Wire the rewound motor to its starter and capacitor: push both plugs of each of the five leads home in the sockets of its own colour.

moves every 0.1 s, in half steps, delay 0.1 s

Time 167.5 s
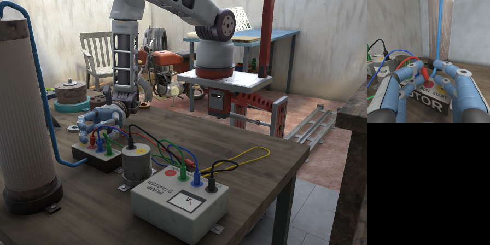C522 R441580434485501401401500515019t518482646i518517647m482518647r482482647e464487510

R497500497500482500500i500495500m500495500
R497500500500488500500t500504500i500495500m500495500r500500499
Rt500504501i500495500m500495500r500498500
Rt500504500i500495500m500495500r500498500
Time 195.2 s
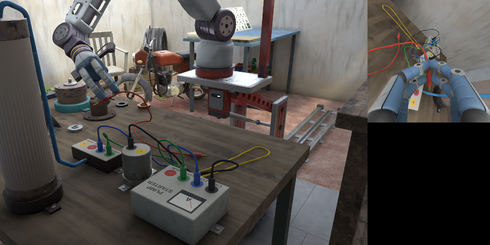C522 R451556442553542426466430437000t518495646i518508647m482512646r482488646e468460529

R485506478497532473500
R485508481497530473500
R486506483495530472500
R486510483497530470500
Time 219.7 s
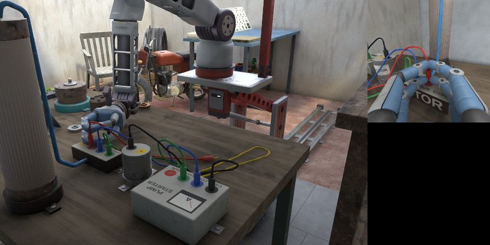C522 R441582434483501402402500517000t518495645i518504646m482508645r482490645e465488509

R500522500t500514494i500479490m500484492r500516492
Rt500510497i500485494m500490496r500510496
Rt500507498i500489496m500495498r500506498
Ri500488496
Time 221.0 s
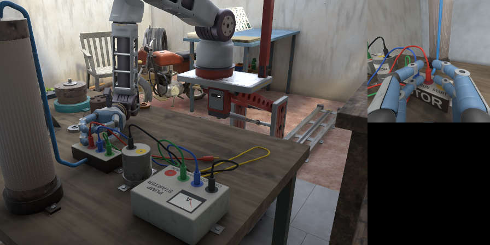C522 R441582434483501402402500517021t519481647i518518647m482519647r482481647e465488509

Rm500501500
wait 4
R500486494
R499476490t500502500i500499500m500498500r500502500
R500482492t500505500i500495500m500495500r500505500
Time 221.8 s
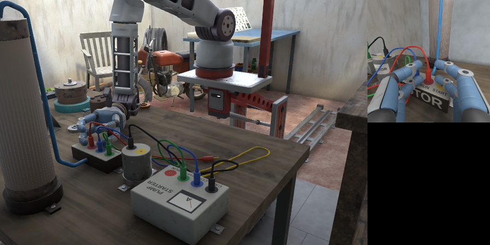C522 R441580434483501402402500517024t519480647i518520646m482520647r482480647e466486509

R500498497t500505500m500495500
Rt500505500i500495500m500495500r500505500
R500502500t500505500i500495500m500494500r500505500
Rt500505500i500495500m500495500r500505500
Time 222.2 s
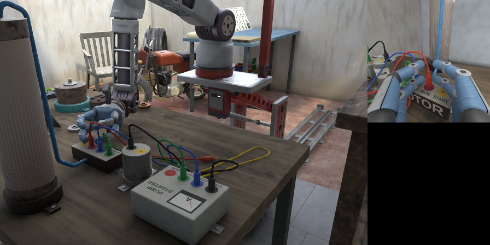C522 R441579433483501402402500517013t519486647i518515646m482515647r482485647e466486509

Rt500505500i500495500m500494500r500505500
Rt500505500i500495500m500499500r500501500
Rt500506500i500495500m500500499
R499500499t500506500i500495500r500500499
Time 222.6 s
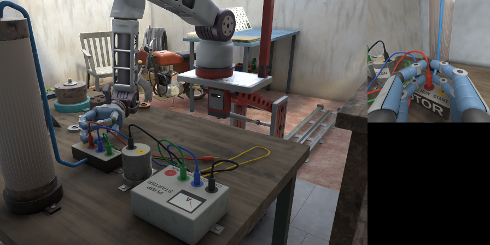C522 R441579433483501402402500517004t519490647i518510647m482513648r482487648e466486509

Rt500506499i500495500m500499499
Rt500507499i500494499
Ri500493499
Rt500504499i500497499r500501500
R500500500t500517491i500477488m500479491r500520491
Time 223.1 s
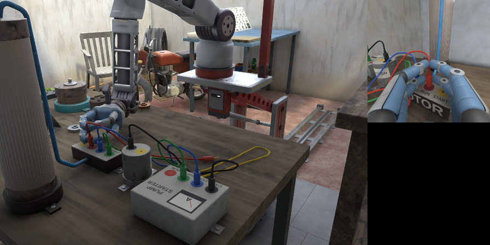C522 R441579433483501402402500517000t519494649i518508648m482514647r482487647e466486509

Rt500529481i500461473m500462477r500537478
R500500503t500537472i500451458m500453464r500546465
R500504503m500454465
R500510503i500452459r500544466
R500516503
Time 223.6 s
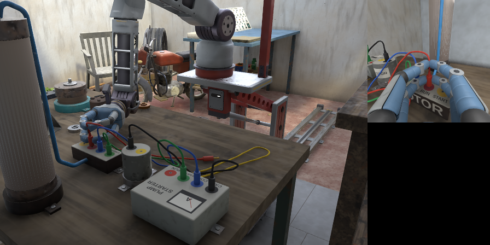C522 R441579433483500402402500517000t519496647i518507648m482511646r482490646e466486509

R501520504t499535474
R501524504
R503528503
R500528503
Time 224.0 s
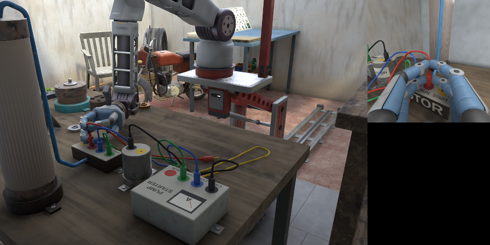C522 R441580433483499402401499517000t519495647i518507648m482511646r482489646e465488508

R500530503
R501530504
hold
hold
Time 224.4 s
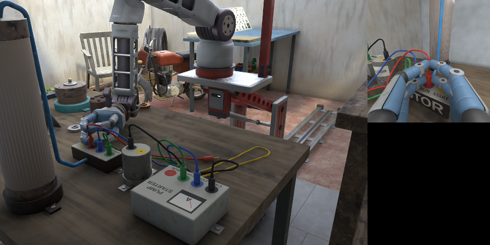C522 R441580433483498402401499517000t519496647i518507648m482511646r482489646e465489508

R500516503
R500506503
R500500503
R500496500
hold
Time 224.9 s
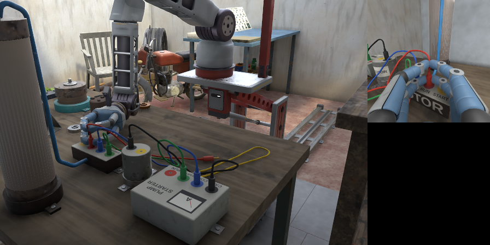C522 R441580433483500402402500517000t519495647i518507648m482511646r482489646e465487509

hold
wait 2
R499502501
R500506500i500453460m500456466r500543467
R500508500t500525483i500463473m500465477r500534478
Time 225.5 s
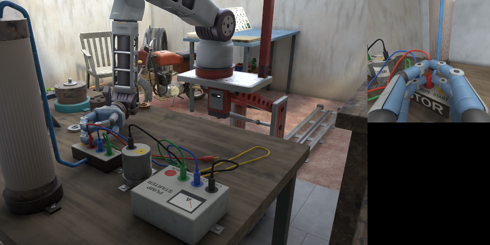C522 R441580433483500402402499517000t519495647i518507648m482511646r482489646e465487509

Rt500503495i500489492m500488494r500511494
Rt500487499i500510498m500506500r500493500
Rt500485499i500514499m500509500r500490500
Rt499485500i500516501m500510501r500490501
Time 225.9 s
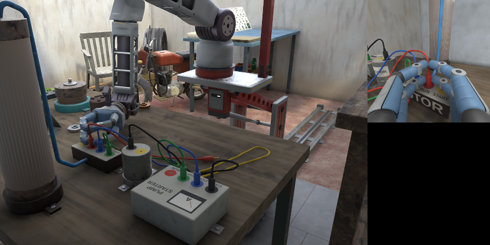C522 R441580433483500402402499517004t519489646i518509645m482513646r482486646e465487509

Rt500493500i500509501r500493501
Rt500499500m500502500r500498500
Ri500499500r500501500
R500498500
hold
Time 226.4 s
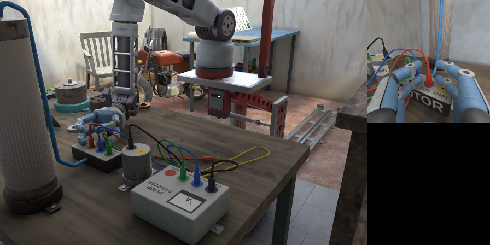C522 R441581433483501402402500517025t519479646i518520646m482521646r482480646e465488508

R500498500
R501498501
R501494510501502499500
R503490521503502497500
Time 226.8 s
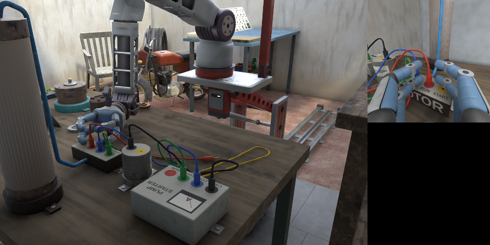C522 R441580434482501402402500518024t519480646i518520646m482520646r482480646e465487509

R504476534503504497500
R507460540504504496500
R504440537509502489500
R502428528515500481500
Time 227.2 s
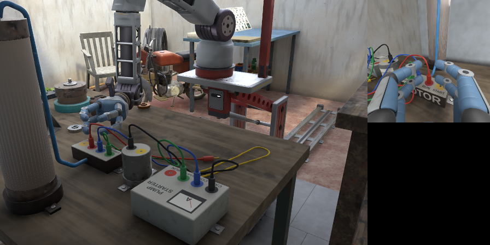C522 R442574440480504402402502520024t519480646i518520646m482520646r482480646e466480512

R499420520521498475500
R504418513525498471500
R514422506527498470500
R530428500528496468500
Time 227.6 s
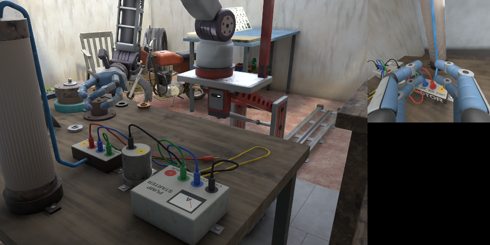C522 R444557444484524404404519521024t519480646i518520646m482520646r482480646e478453527

R546442493529496470500
R557452488528496471500
R566466483529496473500
R571476480531498471500
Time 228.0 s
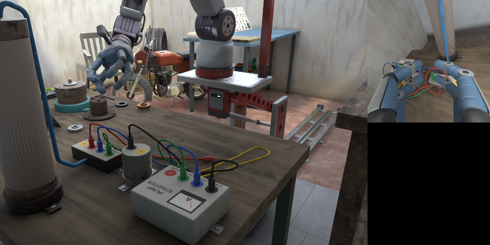C522 R455547442494545411409535524024t519480646i518520646m482520646r482480646e492439536

R573484479532502473500
R572490477533504474500
R572494477532508476500
R572496477532512479500
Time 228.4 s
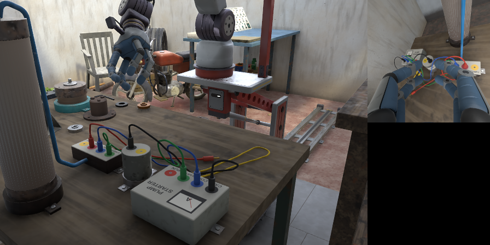C522 R468545438501562422416543533024t519480646i518520646m482520646r482480646e501435538

R570502479528514480500
R564504481525516483500
R563510482523520481500
R564514484523522481500
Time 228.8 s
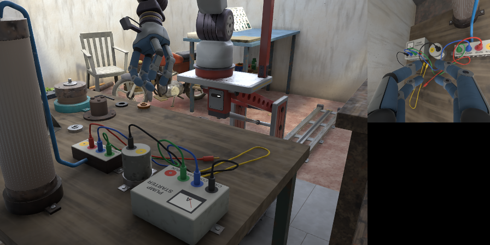C522 R483546434503577436429546553024t519480646i518520646m482520646r482480646e511433536

R563522482523522481500
R561530484523522481500
R561538484525522480500
R559550487529524481500
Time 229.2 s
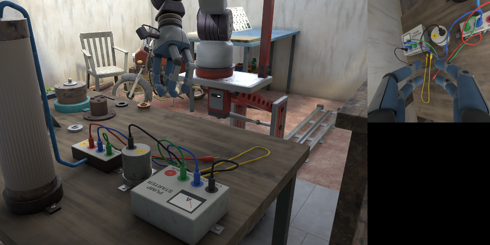C522 R496552430505586449444545570024t519480646i518520646m482520646r482480646e515436529

R553558486530524486500
R543566487532524490500
R536570489534524493500
R527576491534524496500
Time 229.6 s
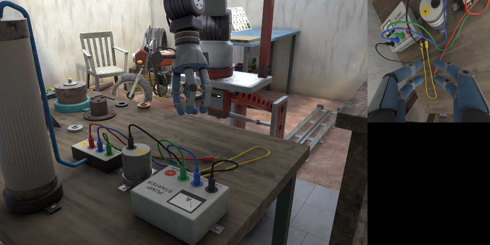C522 R505564428506594466459534585024t519480646i518520646m482520646r482480646e517441521

R521578494533524500500
R514576498531526504500
R511568498531526507500
R506554497527524508500
